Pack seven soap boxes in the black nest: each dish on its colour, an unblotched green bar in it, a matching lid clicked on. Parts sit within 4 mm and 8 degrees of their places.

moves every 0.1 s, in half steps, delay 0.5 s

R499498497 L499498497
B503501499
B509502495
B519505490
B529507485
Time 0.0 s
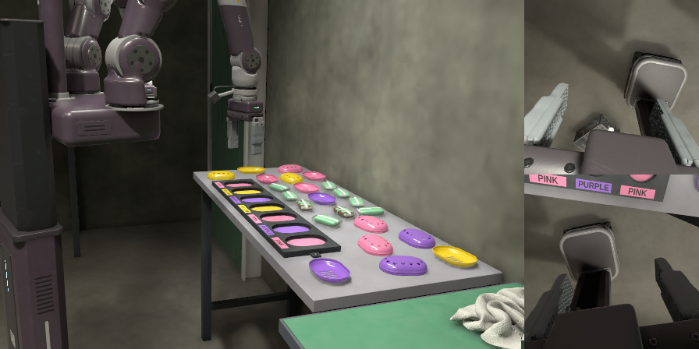C513 R489561583500600500561500421094e465440568 L395560706500600500561500421094e384445670

B539510480
B547512476
B554513472
B558514469
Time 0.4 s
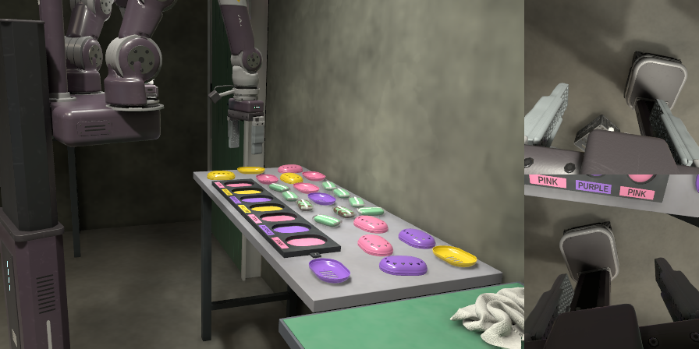C513 R490560583500600500560500420094e465440569 L397560707501600500560500420094e386445671

B563515467
B565515466
B567515466
B565515466
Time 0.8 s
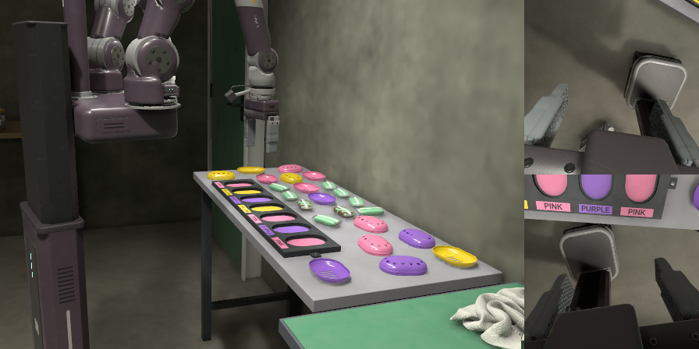C513 R501561591500600500555500417094e475440577 L417560720500600500555500417094e401445683

B563515467
B560514468
B555513471
B548512475
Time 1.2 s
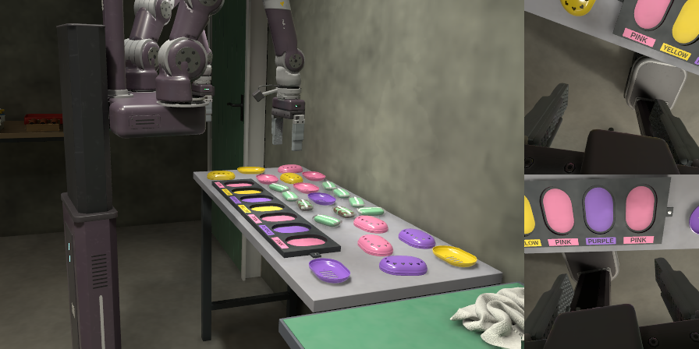C513 R520561600500600500547500412094e492440588 L448560737500600500547500412094e428445701

B539510480
B531508484
B522505488
B512503494
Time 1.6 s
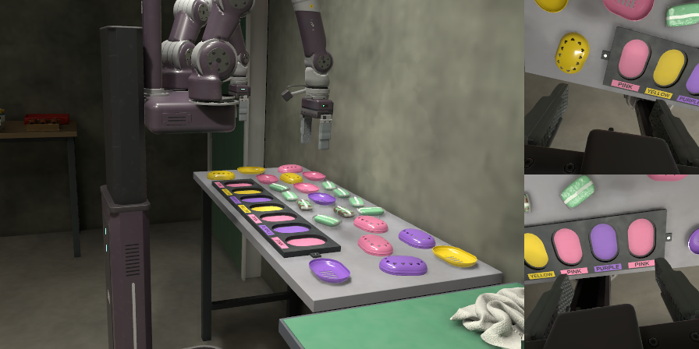C513 R540561608500600500538500408094e510439599 L481560751500600500538500408094e458445717

hold
hold
hold
hold
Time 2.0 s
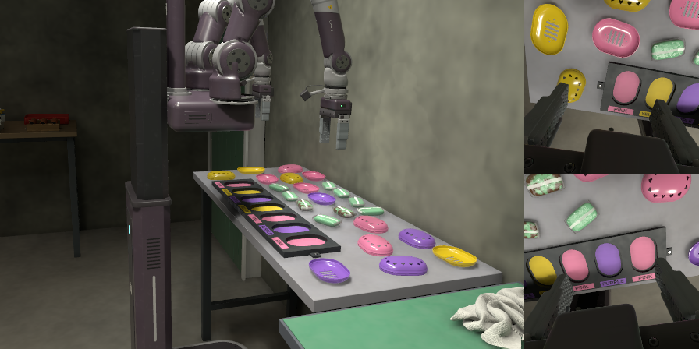C513 R552561611499600500533500406094e523439604 L501560758500600500533500406094e478445726

hold
hold
R498508498e500510500 L498508498e500510500
R496524498e500526500 L496524498e500526500
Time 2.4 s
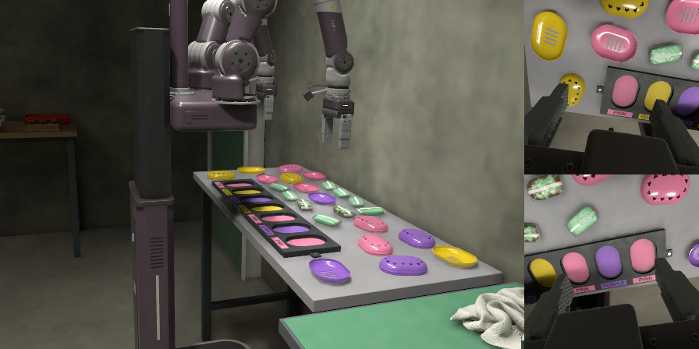C513 R552561611500600500532500405094e525439605 L503560758500600500533500405094e481445727

R496542498e502542500 L496540498e500542502
R498550498e506550500 L498550498e502550504
R498552498e506550500 L498550498e504550504
R498546498e502546500 L500546498e502546502
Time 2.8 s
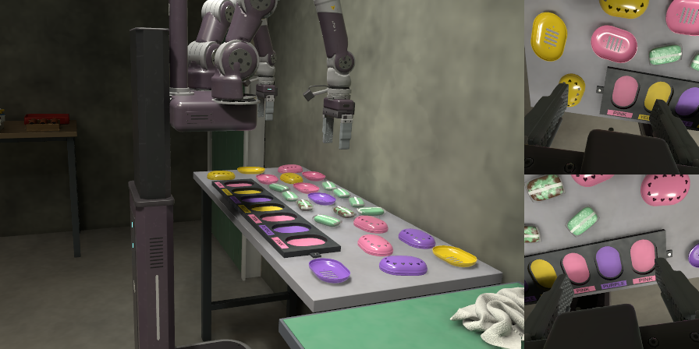C513 R553561612500600500533500405094e525440605 L504561758500600500533500405094e482446728

R498538498e496540500 L498538498e498542498
R498524498e490530497 L498524498e494532494
hold
R498500498
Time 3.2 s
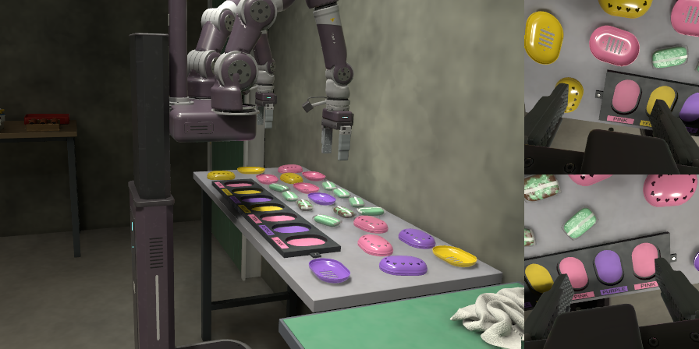C513 R553570611500600500533500405094e526447606 L503569758500600500533500405094e482453728

hold
hold
hold
R495510476500522500500 L487514515500504500500
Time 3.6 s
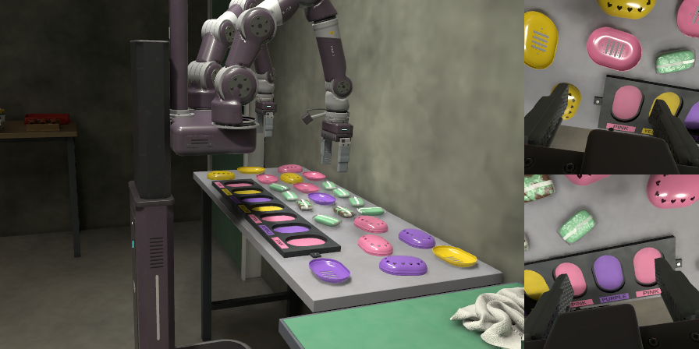C513 R553577611500600500533500405094e526456606 L503577758500600500533500405094e482461728

R491522451500542498500 L476530535500508500500
R486534429500554498500 L469548552500510500500
R484540415500558500500 L465556562500512500500
R483544405500560500500 L460562568502512500500
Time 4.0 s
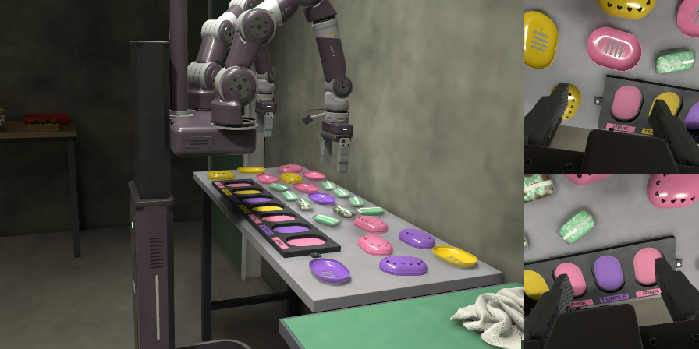C513 R553577611500600500533500405094e525456605 L503576758500600500533500405094e482461728

R483548405500558500500 L458562570502512500500
R484564421500548500500 L458562570502510500500
R489582439498536500500 L458562570502510500500
R491594449498530500500e563584447 L460562570502512500500
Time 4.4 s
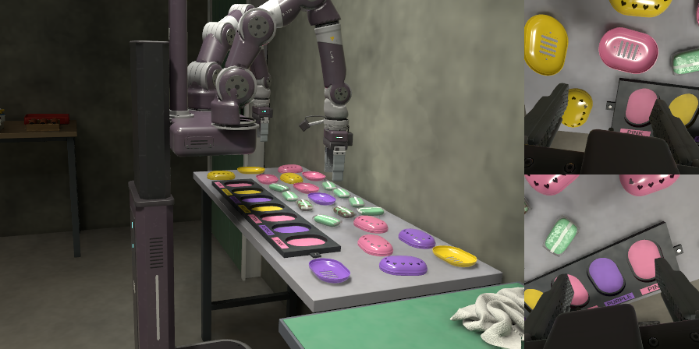C513 R551582601500600500504500400094e528458601 L499584766500600499527499404094e481466734

R489590449498532498500e555584443 L460562568502512500500
R485558433500542498500e524556429 L467550556502510500500
R482522415500552498500 L474536539502508500500
R481502405498556498500 L485514521504506500500
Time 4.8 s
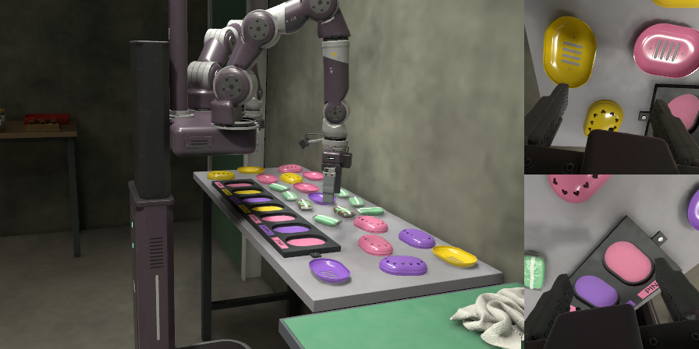C513 R548596583499600501464500407094e537470585 L490598783500600499518499402094e477483749

R481498405498558500500
R485496405500560500500
R487494409500560500500
R486504425500554498500
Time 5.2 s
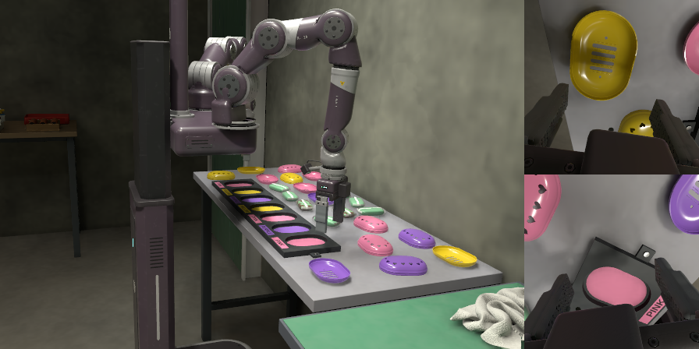C513 R546609572499600501443500418094e544482575 L484609794500600499512499401094e473494756

R487514445500546500500e478518465 L498500500e500500502
R492512470498530500500
hold
hold
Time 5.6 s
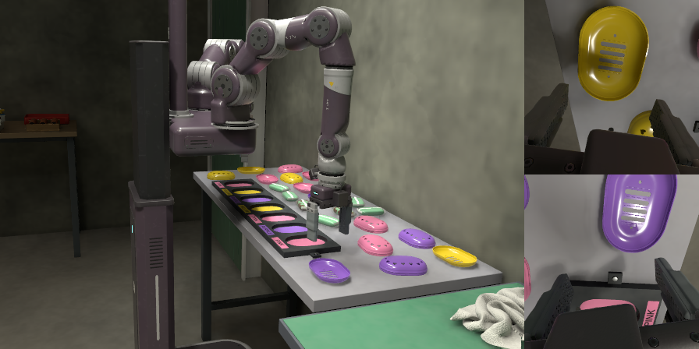C513 R543608553500600500414500449094e537482559 L483610796500600500510500400094e472497757

hold
hold
R498500498 L498498498
L498496498
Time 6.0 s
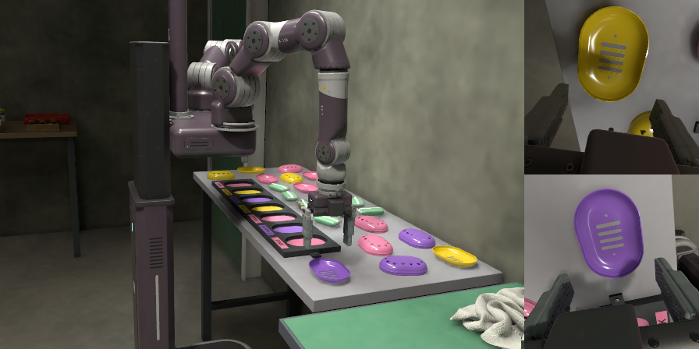C513 R541610543500600500403500474094e532484551 L483610796500600500510500400094e472497757

L496496498
hold
hold
hold
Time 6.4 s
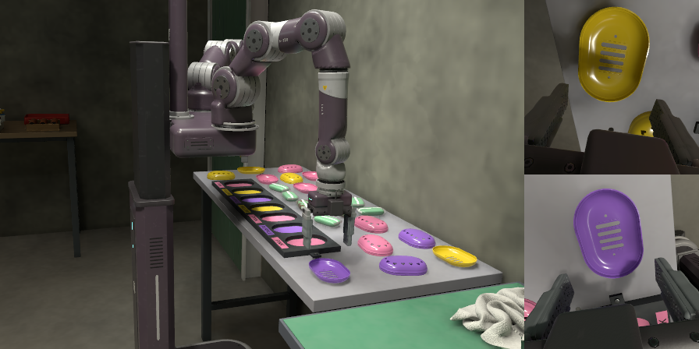C513 R541610543500600500403500474094e532484551 L483610796500600500510500400094e472497757

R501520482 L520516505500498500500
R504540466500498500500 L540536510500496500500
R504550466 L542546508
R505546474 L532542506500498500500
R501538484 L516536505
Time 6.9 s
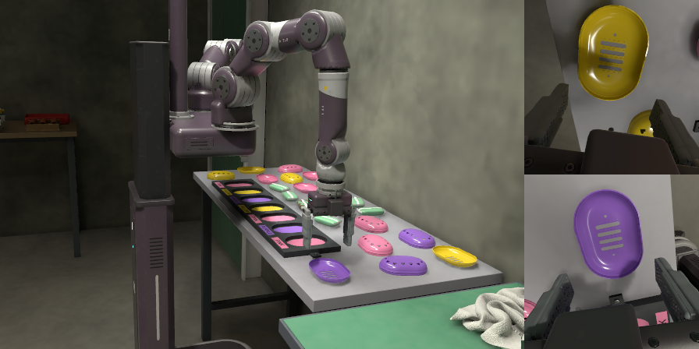C513 R541610543500600500403500474094e532484551 L483610796500600500510500400094e472496757

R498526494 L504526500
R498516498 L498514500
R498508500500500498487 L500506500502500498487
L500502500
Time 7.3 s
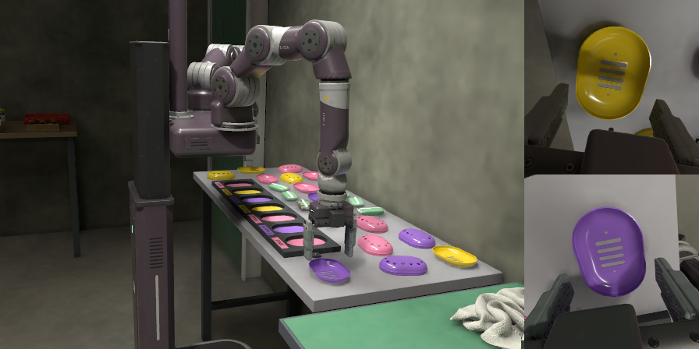C513 R542617538500600500404500473094e533491547 L489616797500600500511500401094e476504758

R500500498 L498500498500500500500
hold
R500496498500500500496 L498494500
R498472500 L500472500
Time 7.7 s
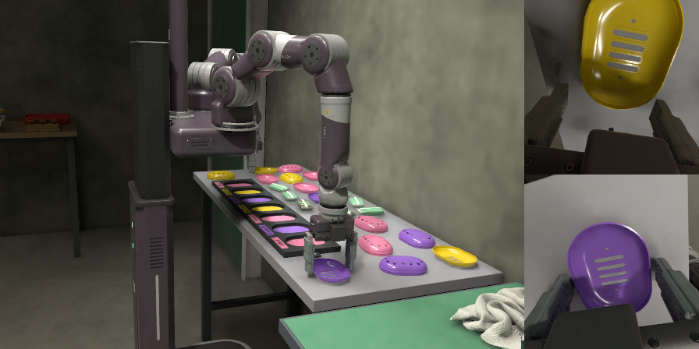C513 R542623537500600500404500473094e534497545 L491622798500600500512500401094e477510759

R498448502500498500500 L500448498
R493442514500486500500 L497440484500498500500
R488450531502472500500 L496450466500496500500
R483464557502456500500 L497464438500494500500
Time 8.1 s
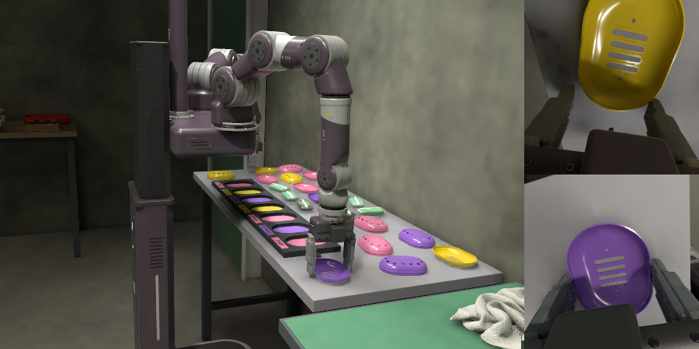C513 R542624536500600500404500473084e534498545 L491622798500600500512500401081e477510759

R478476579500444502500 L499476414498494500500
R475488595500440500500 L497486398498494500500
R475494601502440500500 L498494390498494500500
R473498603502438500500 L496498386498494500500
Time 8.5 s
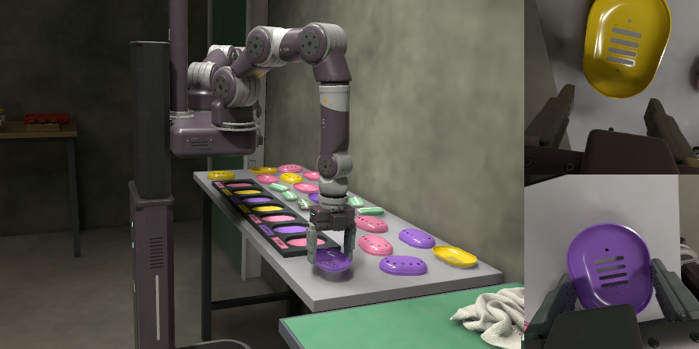C513 R542616538500600499405500470084e532490547 L491614797500600500513500401081e477502757

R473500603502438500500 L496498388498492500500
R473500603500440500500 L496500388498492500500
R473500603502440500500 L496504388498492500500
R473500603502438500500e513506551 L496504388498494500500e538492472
